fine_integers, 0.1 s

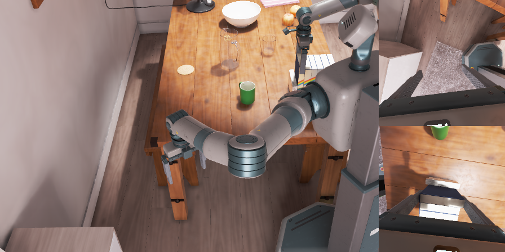R 617 -177 938, -1 0 -100, 88 -48 -1, 125. L 215 639 987, 2 -2 -100, 2 -100 2, 128. Base. Camera -779 989 2169, 69 -27 -67, -43 -90 -9
61719,-17676,93811,-26967,-15985,119,12481,21508,63901,98705,31199,340,351,12800,0,0,0

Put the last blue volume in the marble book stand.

61656,-17630,92557,-26982,-16015,156,11000,21451,63939,98701,31204,335,349,12800,3,-1,-1
